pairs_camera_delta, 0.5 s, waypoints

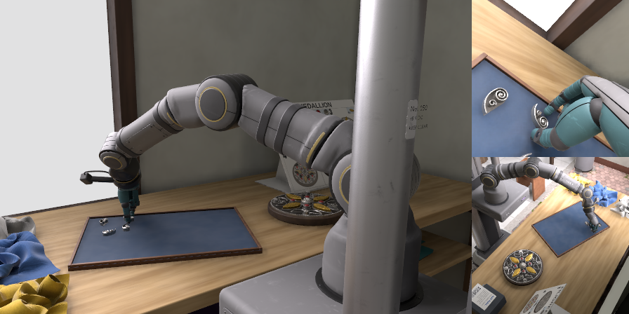R -261 145 1015, 0 97 23, 1 -23 97, 13, tips 13 21 105, 13 58 106, 5 37 62. Base. Camera 373, 0 -98 -21

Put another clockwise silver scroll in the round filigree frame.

position x=+0 y=+1 z=+0 rotation rx=+0.0 ry=+0.0 rz=-0.1 grip=-13 thumb thumb_x=+0 thumb_y=+6 thumb_z=+0 index index_x=+0 index_y=-8 index_z=+0 middle middle_x=+0 middle_y=+0 middle_z=+0 | base forward=+0 left=+0 turn_left=+0.0
